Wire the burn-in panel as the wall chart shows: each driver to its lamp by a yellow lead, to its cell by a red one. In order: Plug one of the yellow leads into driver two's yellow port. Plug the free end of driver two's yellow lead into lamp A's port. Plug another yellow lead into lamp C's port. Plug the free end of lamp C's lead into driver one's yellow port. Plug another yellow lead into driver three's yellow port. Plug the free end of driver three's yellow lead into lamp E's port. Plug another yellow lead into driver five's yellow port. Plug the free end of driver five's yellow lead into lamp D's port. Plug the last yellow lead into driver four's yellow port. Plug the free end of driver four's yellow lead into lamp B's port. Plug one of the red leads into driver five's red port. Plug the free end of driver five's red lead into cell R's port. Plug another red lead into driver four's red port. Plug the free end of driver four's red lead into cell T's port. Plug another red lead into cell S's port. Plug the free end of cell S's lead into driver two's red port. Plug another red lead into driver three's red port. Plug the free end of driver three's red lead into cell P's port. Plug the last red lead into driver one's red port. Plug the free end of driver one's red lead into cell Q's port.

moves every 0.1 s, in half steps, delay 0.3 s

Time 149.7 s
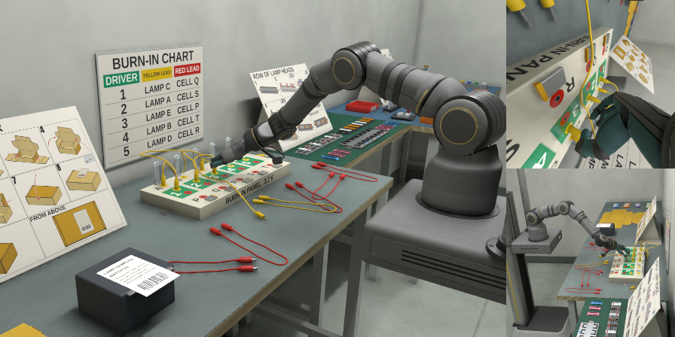C519 R478606573449558563425507434012t515522591i514557591m505536562e555528510

R518398457473526483500
R522410451469530481500
R524436449467532482500
R524460449465532482500
R524480449465532484500
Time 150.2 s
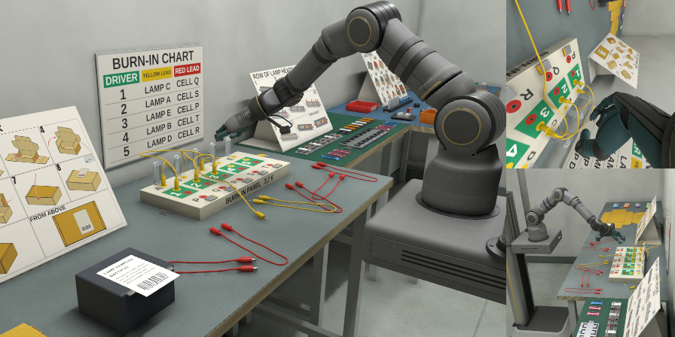C519 R483585565459567561420506440012t515522591i514557591m505536562e559508499

R524490449463532486500
R526496449463532488500
R526498449463532490500
R526498449464532492500
R526498449464532492500
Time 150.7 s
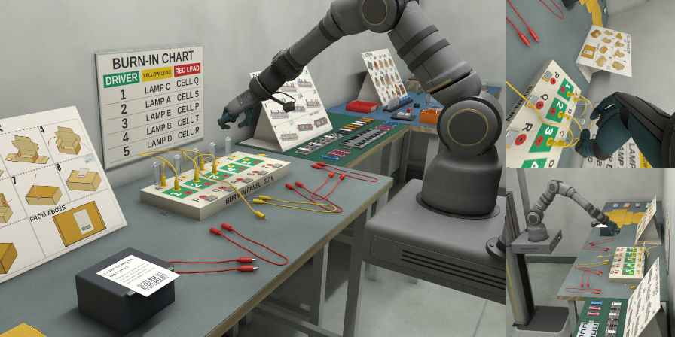C519 R489577553481585549409504459012t515522591i514557591m505536562e562499487

R528498449462532494500
R528498449462532496500
R526498449464532498500
R526498451464530498500
R524498455470526499500
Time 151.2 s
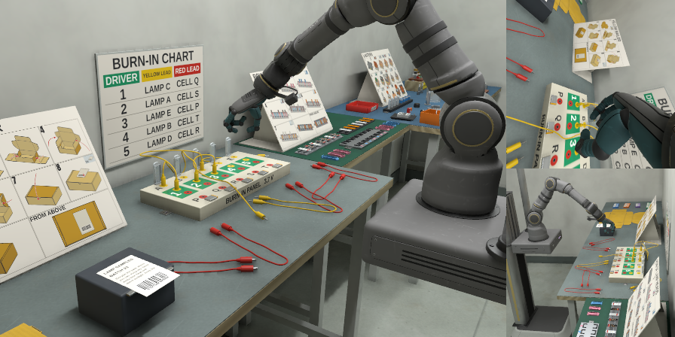C519 R495577541496596527402501482012t515522591i514557591m505536562e564495481

R522500461476520501500
R517500471486512501500
R511500479
R506500490
hold
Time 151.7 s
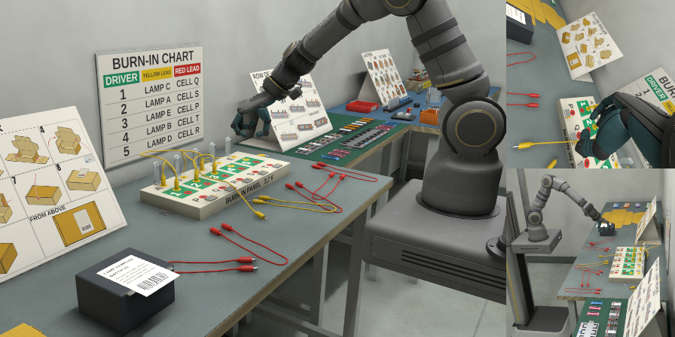C519 R500577530500600503400500503012t515522591i514557591m505536562e569492477

R502500500
hold
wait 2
B501497500
B503488500
B506475500
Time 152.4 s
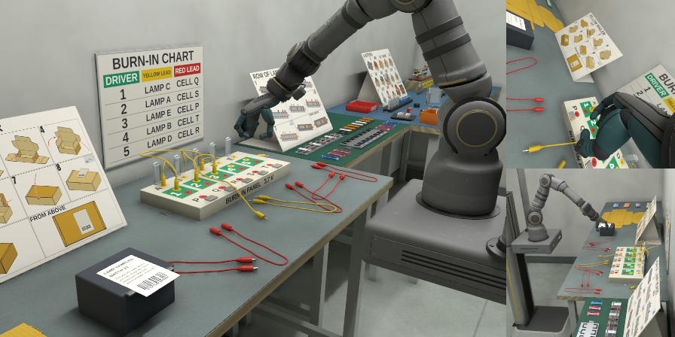C519 R502577527500600500400500505012t515522591i514557591m505536562e571490476

B509462500
B512452500
B514444500
B515438500
B516434500
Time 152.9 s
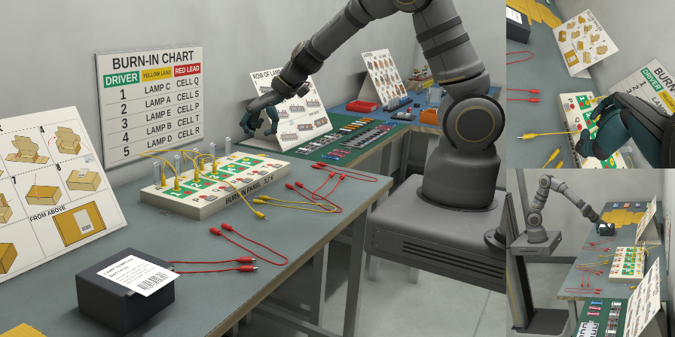C519 R506577538500600500400500505012t515522591i514557591m505536562e574490485

B516432500
B516434500
B515439500
B514446500
B511455500
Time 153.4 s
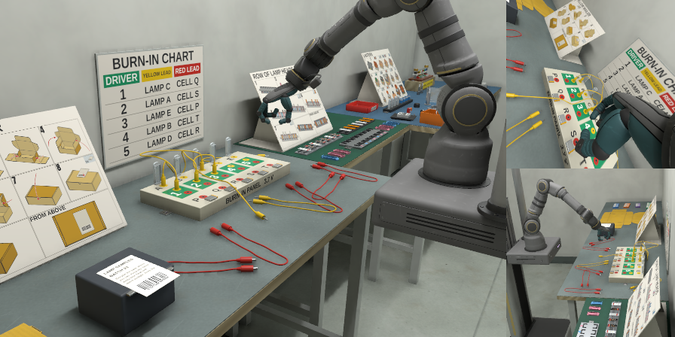C519 R516577569500600500400500505012t515522591i514557591m505536562e584490515

B508466500
B505478500
hold
hold
hold
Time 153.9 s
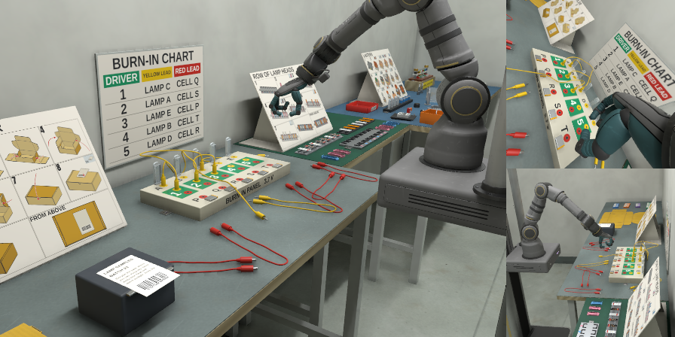C519 R524577592500600500400500505012t515522591i514557591m505536562e592490540

hold
hold
R500500502498498500500
R500500500494494500500
R498500496488488501500
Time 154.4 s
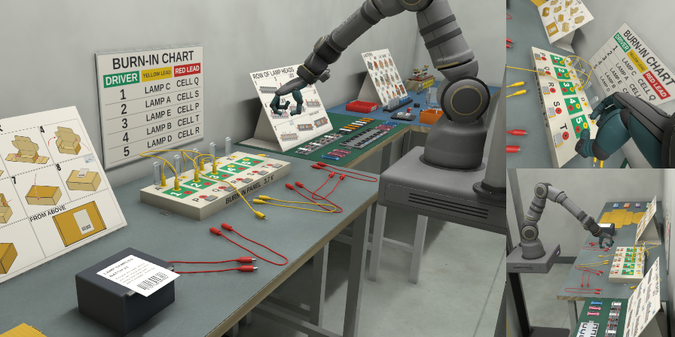C519 R524577593500600500400500505012t515522591i514557591m505536562e593490542

R496498490482482501500
R489500477478478499500
R484500461476476499500
R477500441476476497500
R472500425476474497500
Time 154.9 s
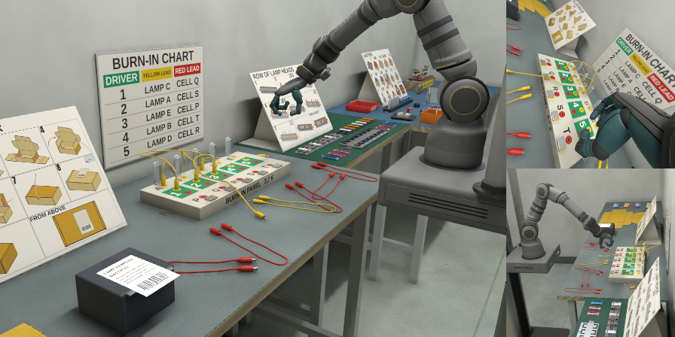C519 R524577591500600493400500497012t515522591i514557591m505536562e592492544

R468500415476474495500
R466500414476474495500
R466500412476476493500
R466502412476476493500
R466506412476476493500
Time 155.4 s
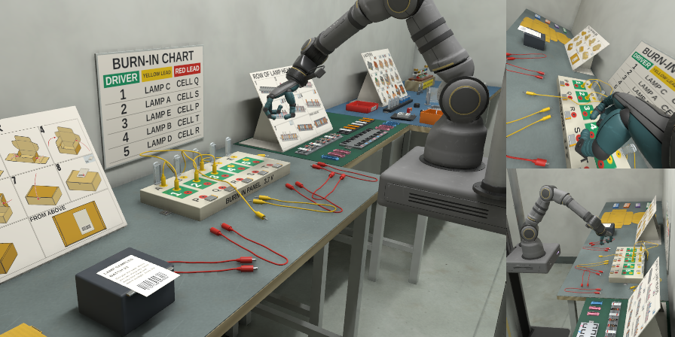C519 R518577577505597476402500479012t515522591i514557591m505536562e587494545

R466514412476476493500
R466530412478476491500
R466550410477476489500
R466574410477476489500
R466590412477476489500
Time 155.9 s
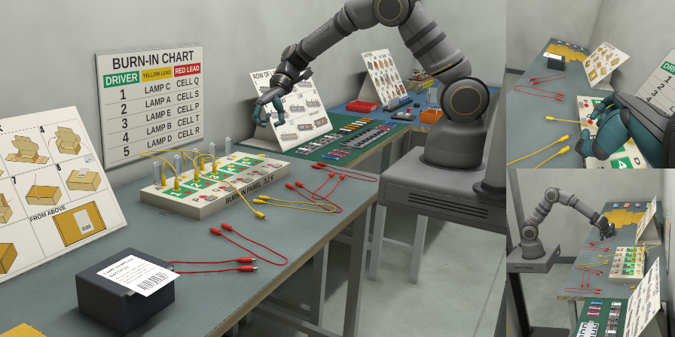C519 R511578557516591461408500461012t515522591i514557591m505536562e581499544

R468602417479476489500
R472604423479476489500
R477600437481476487500
R482592453481478487500
R489578473486484491500
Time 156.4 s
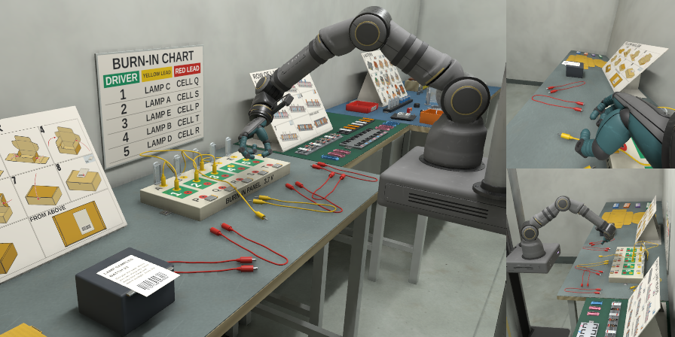C519 R504595537532582452417501445012t515522591i514557591m505536562e568513545

R495562486490490494500
R498542496
R500526500498498498500
R500514502
hold
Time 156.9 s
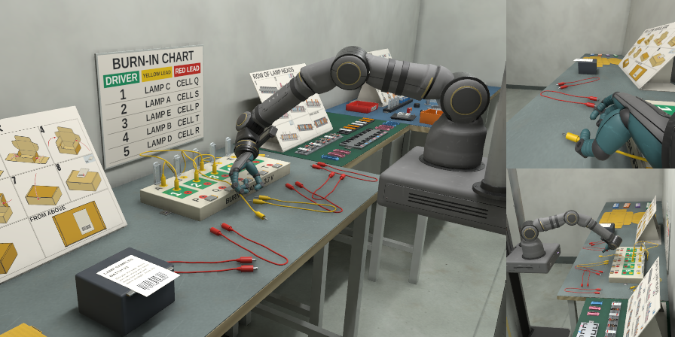C519 R502612529545573449425500434012t515522591i514557591m505536562e559536546

hold
hold
R511506489502500504500
R521514479504500506500
R527522473506500508500
R525526475506500506500
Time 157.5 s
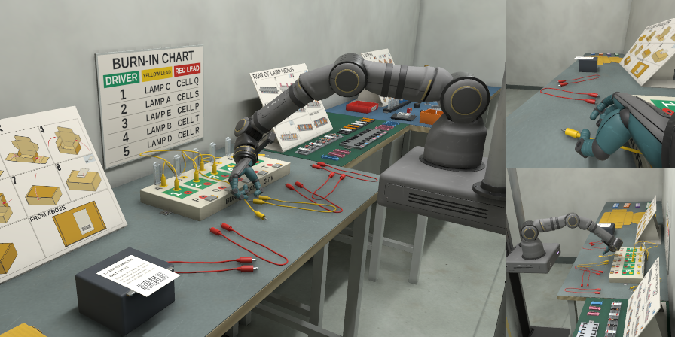C519 R502615529546572449425500433012t515522591i514557591m505536562e558540547

R519530481506498504500
R515530487
R508528496502500502500
R504524498
R500520502
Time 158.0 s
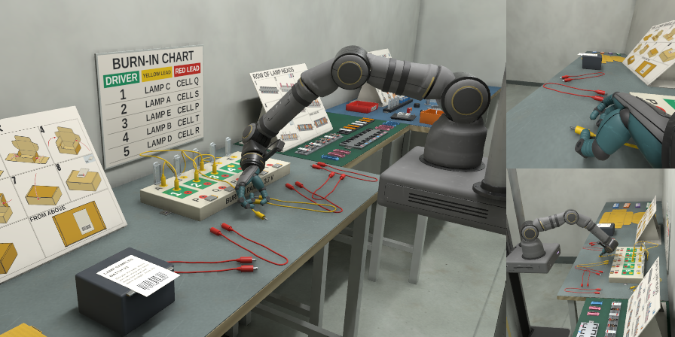C519 R506620524543576451425500433012t515522591i514557591m505536562e558535544

R500514502
hold
hold
hold
R502498500t500504500i501495500
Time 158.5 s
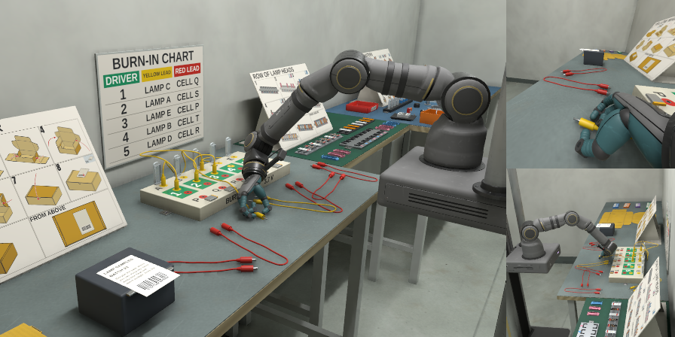C519 R507625523543577452425500433012t515522591i514557591m505536562e558538544

R502496500
Rt500504500
R500496500i500495500
Rt500502500i500495500
hold
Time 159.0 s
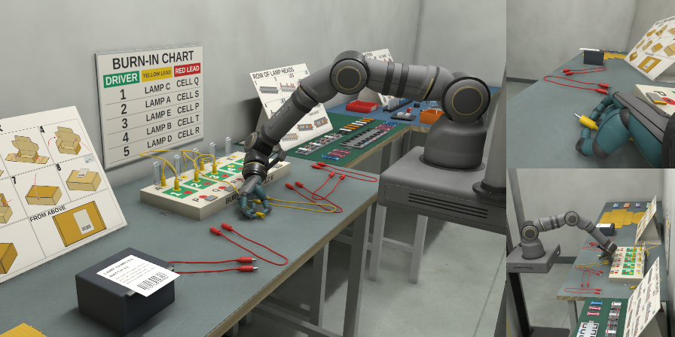C519 R507625523543577452425500433008t515525591i515553591m505536562e558538544

Rt500502500i501495500
Rt500505497i501494497m500500499
Rt501511493i502489492m500500497
Rt502516490i503485489
R502494502m500500497
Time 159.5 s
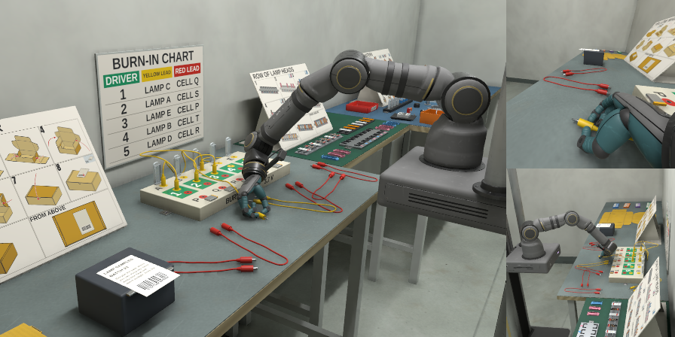C519 R507625523543577452425500433003t515527591i515548592m505536562e558538544

R502488502t502518490i500483489m500500497
R500478502i502483489
R500470502t502514493i502486491m500500497
R500462502t501509495i501490494
R502458500m500500497
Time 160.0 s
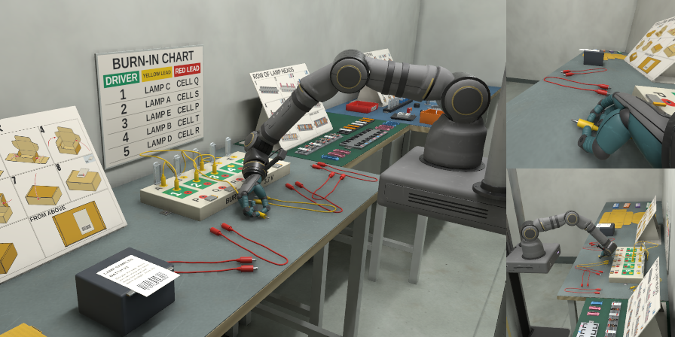C519 R507624523543577452425500434002t515528590i516547592m505537558e558537543

R500460500i501491494
R502466500
R500476502m500501499
R502484502
hold
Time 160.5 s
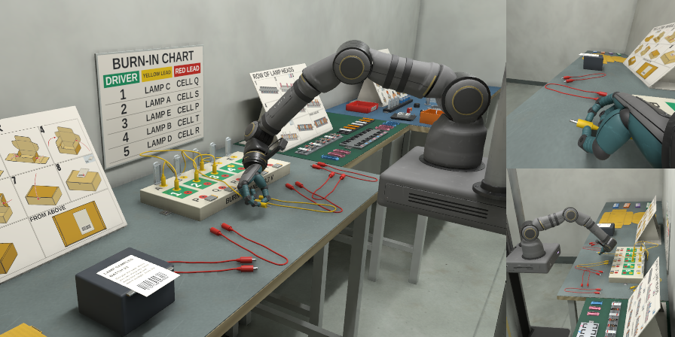C519 R507617523542577452425500434002t515528590i519547592m506537554e559531543

hold
R500498502
Rt502509496m500500499
hold
R500496502
R500486502504498504500t502508496
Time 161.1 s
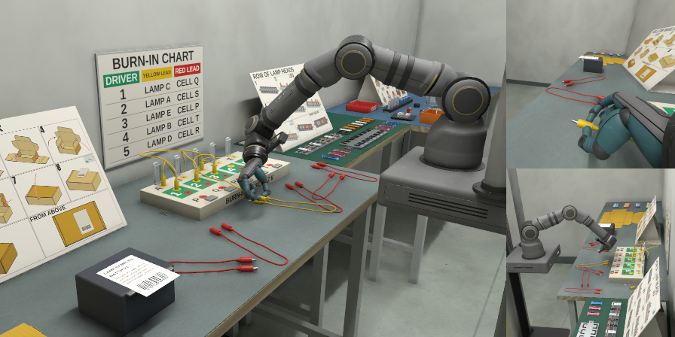C519 R507614523543577452425500433002t514528590i517547592m505538553e560529542

R500472506508498508500t502507497i500492495
R499444516517498515500
R498422532523498521500i500493495
R491402553527496527500
R487396571529496529500t502509496i500492494
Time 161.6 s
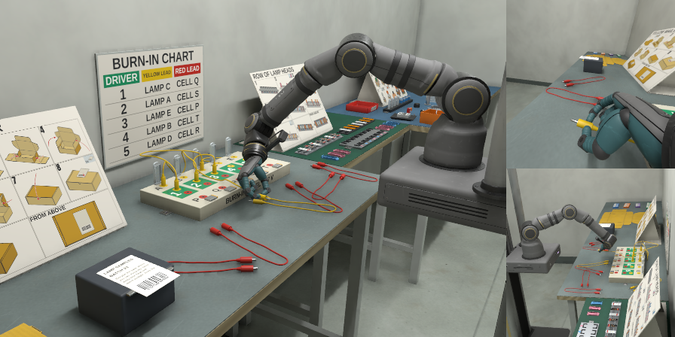C519 R506612524542578454426500433002t515528590i517547592m506538552e560527542

R482404591532496530500t502510495i501491494
R481418601532496530500t502511495i502490494
R479446607530496531500i502489493
R477470609530494531500t501509495i500491494
R477486609530494533500t501506498i501494497
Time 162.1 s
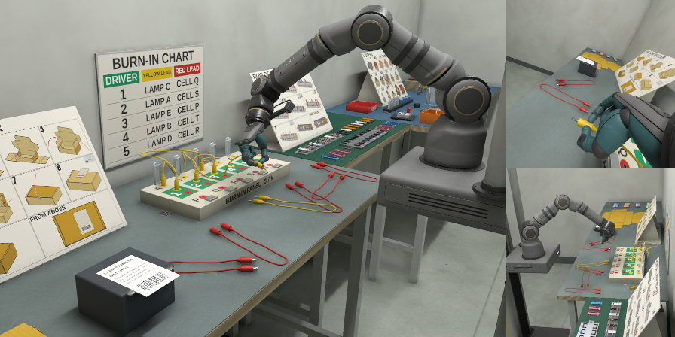C519 R504594536526592471427499431002t516528591i516547592m506538552e568511540

R477496609530494533500
R479498609528496535500
R479500609528496535500
R479500609528496535500t501507497i502493496
R479500609528496535500t501508496i502492495
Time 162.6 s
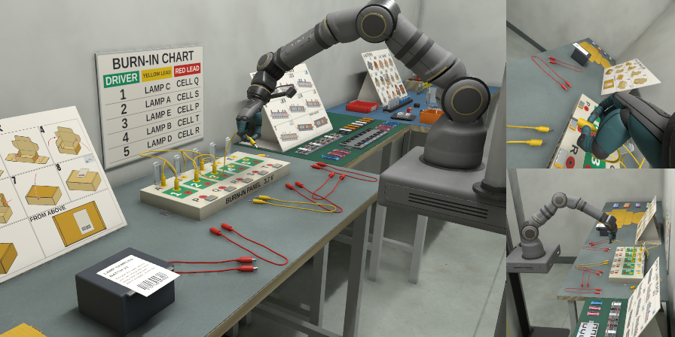C519 R498587559504600493430498428002t516528591i515547592m506538552e571508544

R479500609526496535500t501509495i502491494
R479500609526496537500t501511494i501490493
R479500609526494537500t501512494i501488492
R479502609526494537500t501513493e509532560
R479504609524494537500
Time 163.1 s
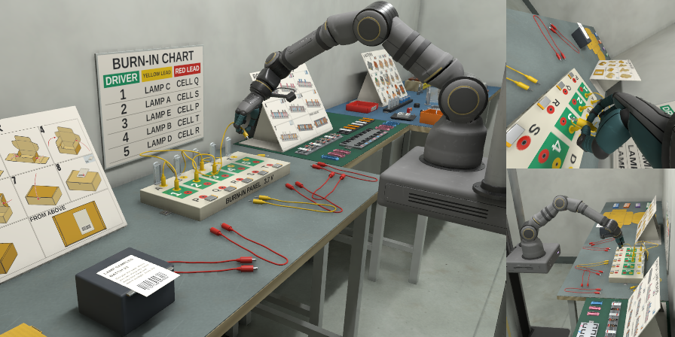C519 R493587583478597513434495425002t516528591i517547592m506538552e572511552

R481510605524496539500
R485526593524496539500
R488544577524494539500
R491564553522494537500
R496574534520494535500
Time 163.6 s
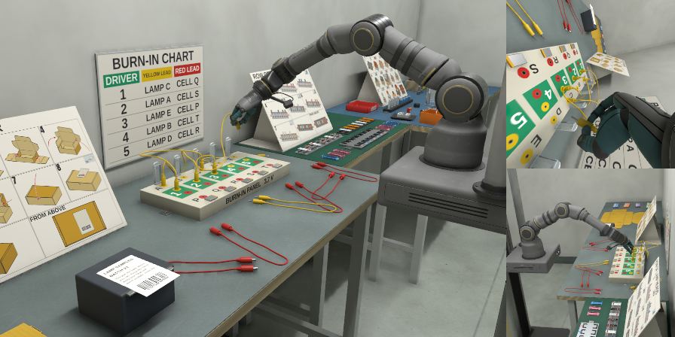C519 R487587607453584528439492421002t516528591i515547592m506538552e573518565

R499572518515496529500
R500560508511498521500
R500544502507498512500t501509496i502491495
R502528500t500505498i501494497
R500514498
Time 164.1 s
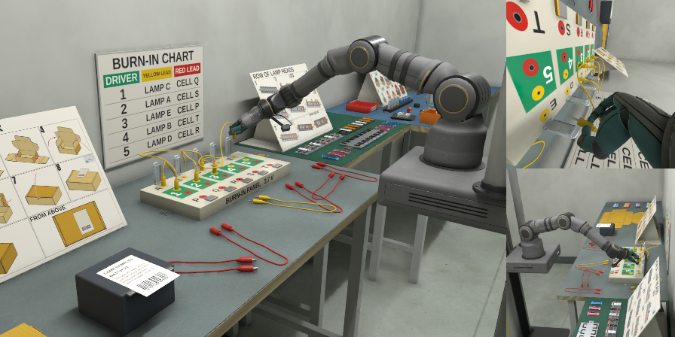C519 R485599619432563537445489417002t516528591i515547592m506538552e575531574

hold
Ri501494496
hold
hold
R500502500510500496500
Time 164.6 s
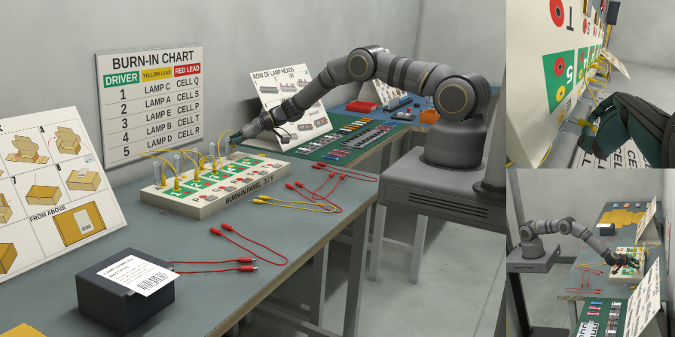C519 R484605619428559538446488416002t516528591i515547592m506538552e575536576

R498506500516500491500
R498512500519500489500
R498514500515500489500
R500516500
R500516500
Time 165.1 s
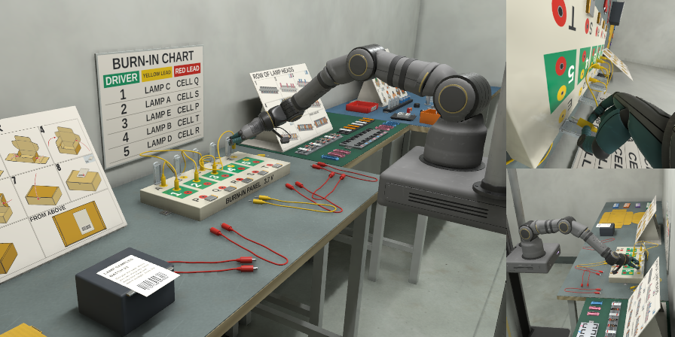C519 R484606619429558540446493416002t516528591i515547592m506538552e575535575

R500514502
R500512502
R502510500
R504508498
R506508498t501507497i502493496
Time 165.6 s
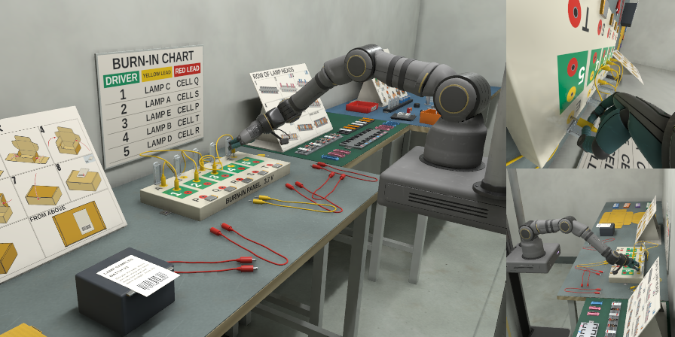C519 R484609619432559544446501416002t516528591i515547592m506538552e573536574

R506508500t501508496i502492495
R504508500t502510495i502490494
Rt502511495i501489493
Rt502512494i501488492
Rt503513494
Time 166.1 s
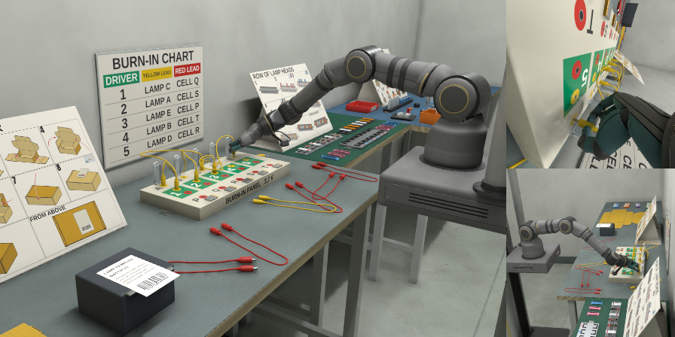C519 R484611619432559544446501416002t515528591i517547592m506538552e573536574

Ri502487492
hold
Rt503515492i503485490
R500502502t503519489i504482487
R500506502t503520488i504482486
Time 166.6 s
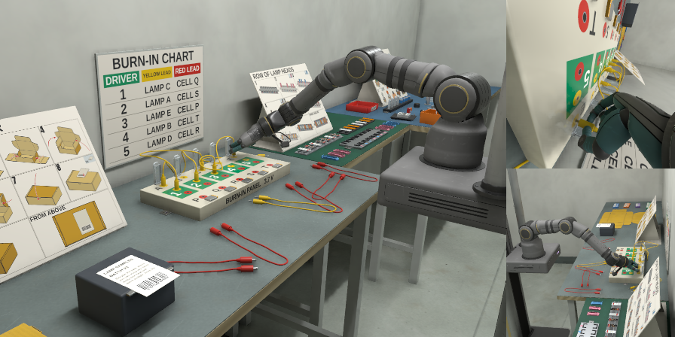C519 R485611619432559544446501416002t515528590i516547592m506538552e573537574

R500508502t504521487i505481485
R500510502
R500512502
R500514502t504521488
hold
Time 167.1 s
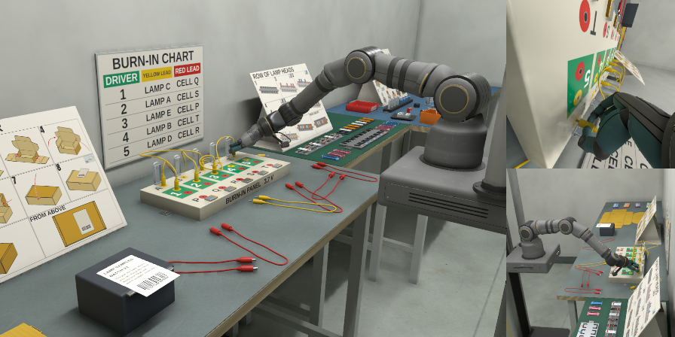C519 R485611619432558544446501416002t514528591i515547592m506538552e573537574

hold
R502514502
R502518502
R502520502
R502522502
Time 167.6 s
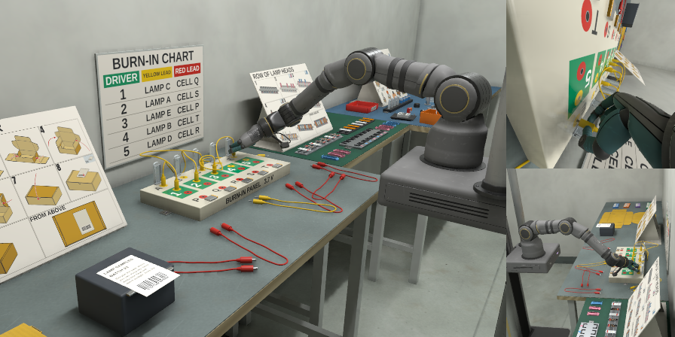C519 R484612619432558544446501416002t514528590i515547592m506538552e573538575

R500522502
R500522502
Rt505520488
hold
hold
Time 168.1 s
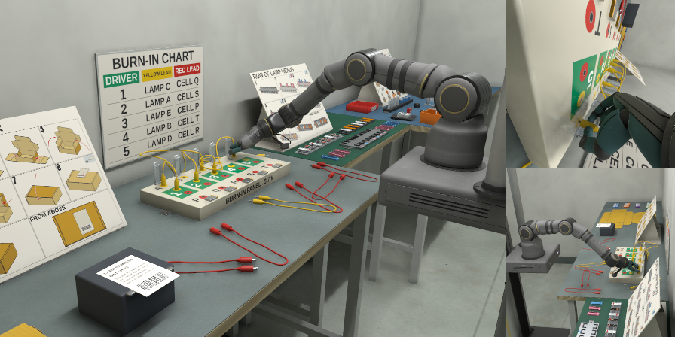C519 R485613619432558544446501416001t512529590i515547592m506538552e573539575

R502520502
R502522502
hold
R502524502
hold
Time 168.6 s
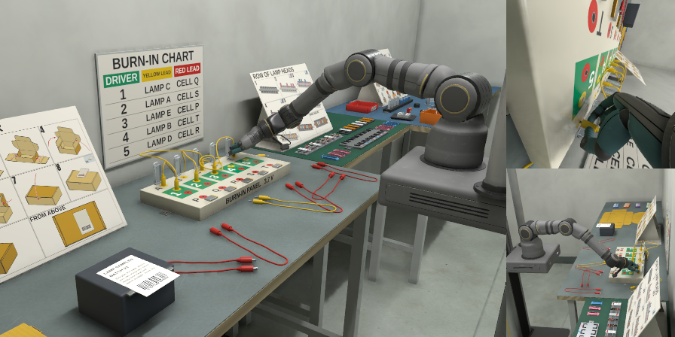C519 R485613619432558544446501416001t511529590i515547592m506538552e573539575

hold
hold
hold
R500508502
R500502500
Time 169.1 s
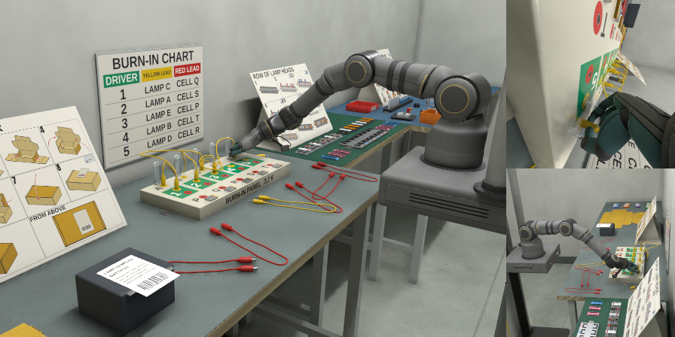C519 R485614619432558544446501416001t511529590i515547592m506538552e573540575

R500498500
R500494500
R502494500
Rt505518489i504482486
Rt504514492i503485490m500501500
Rt504514493i503486491
Rt504516492i504484489
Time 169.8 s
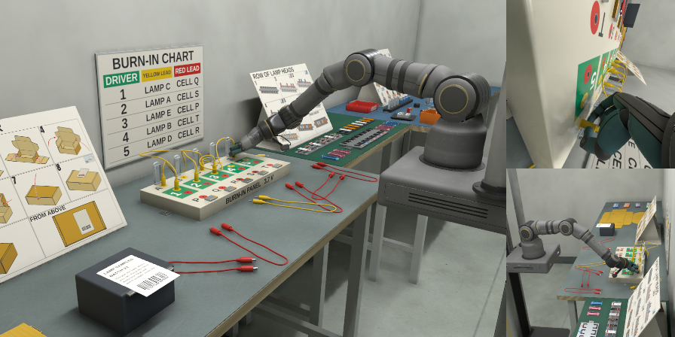C519 R485614619432559544446501416001t512529590i515547593m506538552e573539575

Rt504518489i504481486
R500496500i504482487
Ri505482486
Rt504520487i505480484
hold
hold
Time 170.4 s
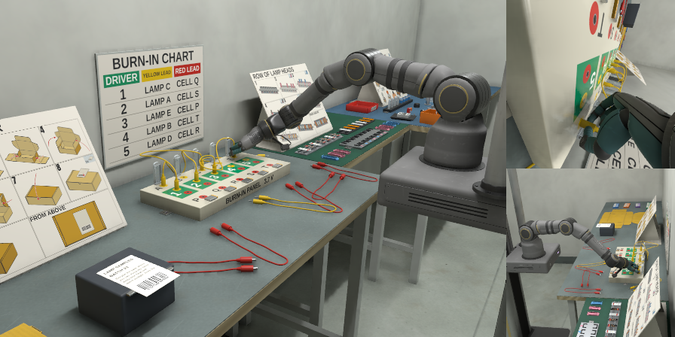C519 R485614619432559544446501416002t513529590i515547593m506538552e573538575

R502498500
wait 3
Rt502513493i503487491
Rt500502499i500497499
Rt500499500i500501500
Rt500498500i500502500
Rt500498500i500502500
Rt500497500i500503500
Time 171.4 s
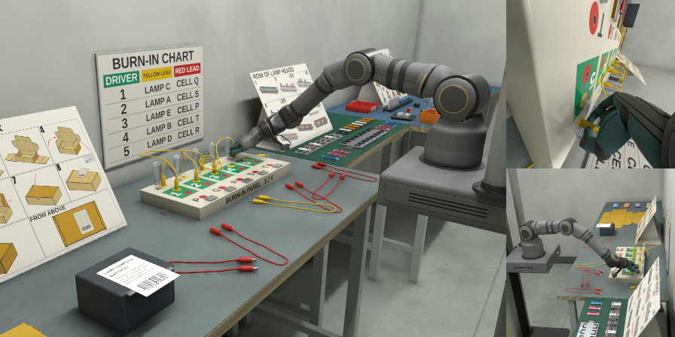C519 R485614619432559544446501416002t512528590i515547593m506538552e573538575

R500500500t500493501i499509499m500499503
Rt501493500i499507499m500499505
Rt501497500i499505499
Rt502501499i500501499m500500505
R502498500t501502500m500500505
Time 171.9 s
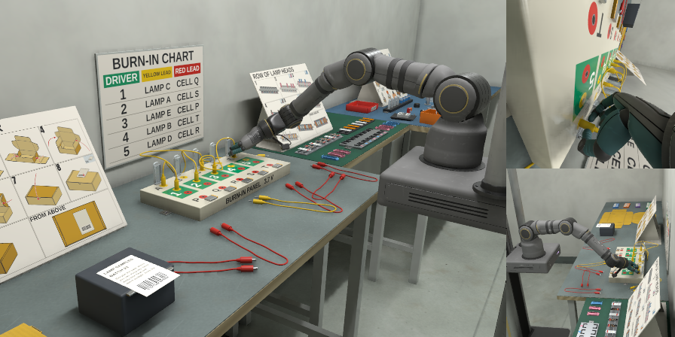C519 R485613619432559544446501416011t512523591i515554593m506538554e573538575

R508494496
R517486489m500499503
R533474478
R543460472
R545438470
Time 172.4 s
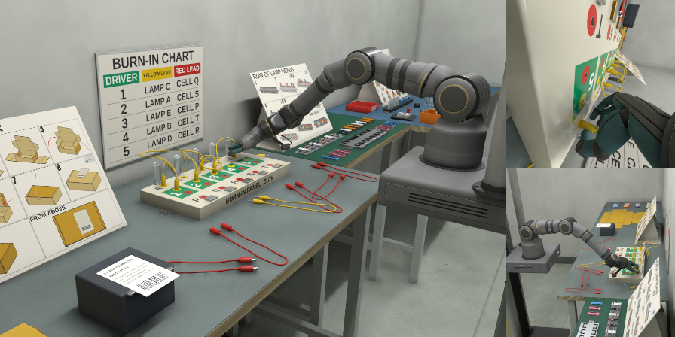C519 R485613618432559544446501416012t514522591i514557592m506537561e573538575

R539420472498500500500
R527404477494504502500
R517404479486508507500
R509416478478512509500
R505438476471516513500
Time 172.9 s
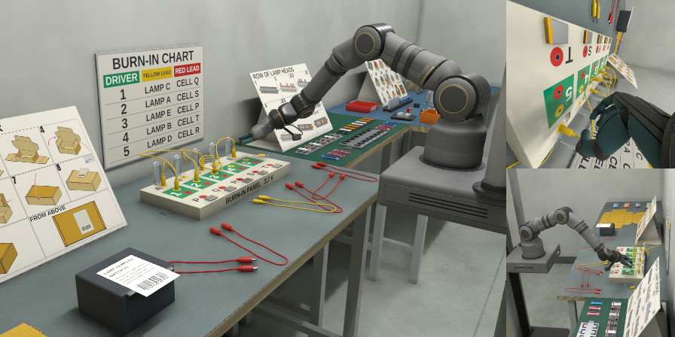C519 R494602613432558545446501416012t514523591i514557591m506536562e577522572

R501464474465520516500
R499484474461522516500
R495496474461522516500
R491500474461524514500
R489500477461524514500
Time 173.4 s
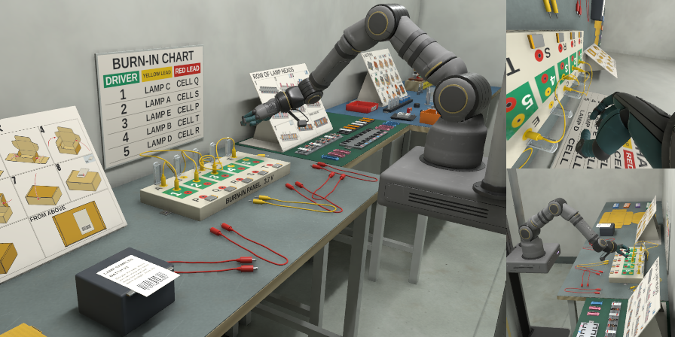C519 R495587607432561541437481424012t514523591i514557591m506536562e583510568

R485498477461524514500
R485498479461524512500
R483498479461524512500
R483500477461524512500
R483500479461524512500
